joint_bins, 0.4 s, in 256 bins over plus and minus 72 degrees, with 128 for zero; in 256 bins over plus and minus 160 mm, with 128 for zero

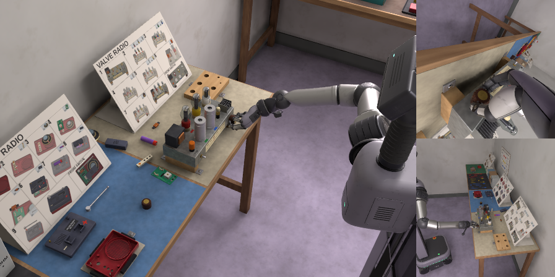R joints 139 108 23 93 -51 -22 -149, 477 -458 60, 82 -39 -42, 30 92 -26, 23, tips 15 19 104, 20 54 105, 6 56 103, -8 36 47. Torso joints 767. Base. Camera 367 869 1289, 11 -70 -71, -99 -16 1

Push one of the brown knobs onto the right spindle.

110 133 147 137 121 128 133 80 127 102 137 130 141 132 129 139 131 128 128 128 128 128 128 128
